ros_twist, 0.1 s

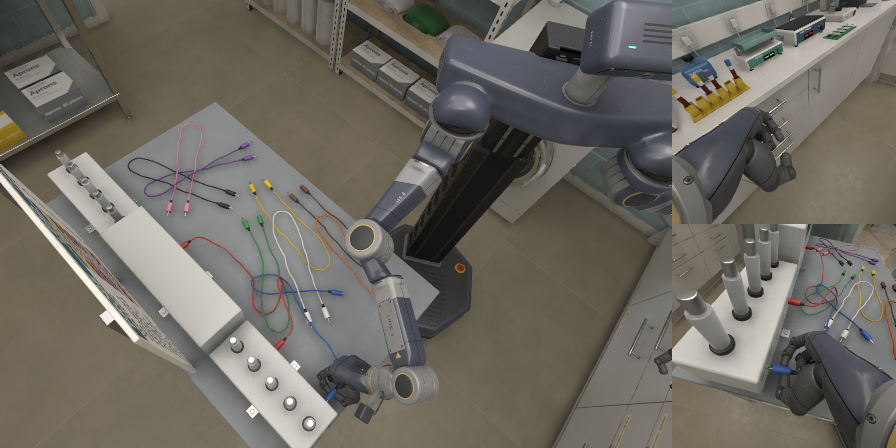R 632 -327 44, 44 -17 -88, -58 -80 -14, 1, tips 15 35 105, 22 57 109, 6 45 63, -10 43 56, -22 42 51. L 443 399 131, 24 -35 -91, -82 -57 0, 9, tips 17 -30 106, 18 -65 108, 7 -43 74, -10 -40 66, -21 -39 60. Base. Camera 713 -395 982, -48 -2 -88, -21 97 10

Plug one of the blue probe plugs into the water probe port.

right_twist: {linear: {x: 0.017, y: -0.007, z: 0.002}, angular: {x: 0.00, y: 0.00, z: -0.23}}
right_gripper: {position: 0.000}
right_thumb: {thumb_x: 0.000, thumb_y: 0.000, thumb_z: 0.000}
right_index: {index_x: 0.000, index_y: 0.000, index_z: 0.000}
right_middle: {middle_x: 0.000, middle_y: 0.000, middle_z: 0.000}
right_ring: {ring_x: 0.000, ring_y: 0.000, ring_z: 0.000}
right_little: {little_x: 0.000, little_y: 0.000, little_z: 0.000}
left_twist: {linear: {x: 0.000, y: 0.000, z: 0.000}, angular: {x: 0.00, y: 0.00, z: 0.00}}
left_gripper: {position: 0.009}
left_thumb: {thumb_x: 0.000, thumb_y: 0.000, thumb_z: 0.000}
left_index: {index_x: 0.000, index_y: 0.000, index_z: 0.000}
left_middle: {middle_x: 0.000, middle_y: 0.000, middle_z: 0.000}
left_ring: {ring_x: 0.000, ring_y: 0.000, ring_z: 0.000}
left_little: {little_x: 0.000, little_y: 0.000, little_z: 0.000}
cmd_vel: {linear: {x: 0.000, y: 0.000}, angular: {z: 0.00}}
